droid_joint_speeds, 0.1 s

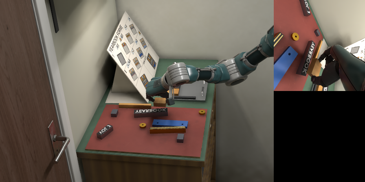R joints 35 26 -38 103 -5 -106 28, 564 -209 81, -11 -49 -86, 98 -20 0, 31, tips 15 12 124, 16 71 125, 7 45 63, -10 43 56, -22 41 51. Torso joints 737. Base. Camera 476 1349 1096, 9 -85 -52, -99 -6 -9

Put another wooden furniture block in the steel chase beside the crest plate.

[-0.50, 0.62, 0.45, 0.48, 0.31, 0.22, -0.08, 0.84, 0.000, 0.000, 0.000, 0.000, 0.000, 0.000, 0.000, 0.000, 0.000, 0.000, 0.000, 0.000, 0.000, 0.000, 0.000, 0.000, 0.000, 0.000, 0.00]
